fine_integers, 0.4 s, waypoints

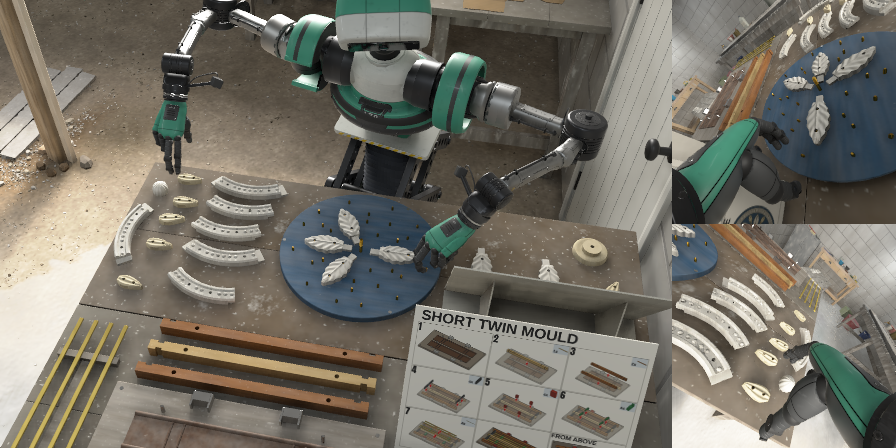R 450 -389 93, 0 0 -100, 96 26 0, 96, tips 15 -12 123, 23 106 124, 6 106 125, -10 40 66, -21 39 60. L 480 302 65, 0 0 -100, -74 67 0, 57, tips 15 -10 125, 24 -83 125, 6 -82 126, -10 -40 65, -21 -39 59. Base. Camera 1527 523 1309, -62 -28 -73, -42 91 1
45004,-38878,9338,19068,24960,50,9600,1508,-1226,12300,2326,10557,12428,613,10630,12534,-973,4019,6631,-2106,3889,5999,48021,30214,6456,-12656,28729,22,5705,1469,-1047,12452,2399,-8273,12547,608,-8231,12564,-968,-3986,6531,-2100,-3901,5946,0,0,0

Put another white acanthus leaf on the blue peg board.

44992,-38886,9339,19067,24955,36,9600,1492,-1200,12307,2262,10562,12425,543,10631,12533,-978,4042,6616,-2046,3815,6040,40505,39715,4872,-4829,31062,-20,5761,1478,-982,12451,2399,-8288,12548,608,-8246,12568,-974,-3990,6489,-2093,-3962,5865,-7,-4,2
